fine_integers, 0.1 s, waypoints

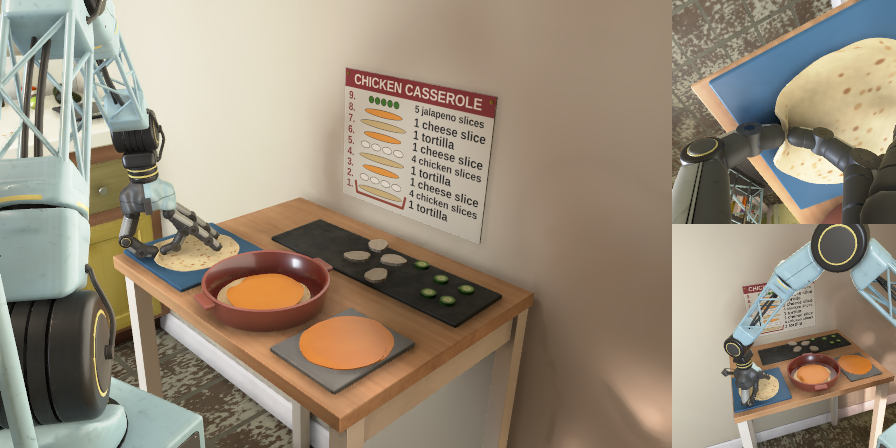R 633 399 875, 6 -5 -100, 70 -71 7, 1, tips 0 -11 158, 30 124 158, 0 14 159, -30 124 158. Base. Camera -273 -534 1496, 80 44 -40, 49 -87 2
63326,39870,87495,28433,11706,526,133,0,-1112,15788,3034,12365,15780,0,1351,15936,-3034,12353,15782,0,0,0

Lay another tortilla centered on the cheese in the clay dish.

63347,39830,87330,28425,11594,514,29,0,-731,15511,3034,11665,16380,0,620,15650,-3034,11653,16382,-71,0,-2
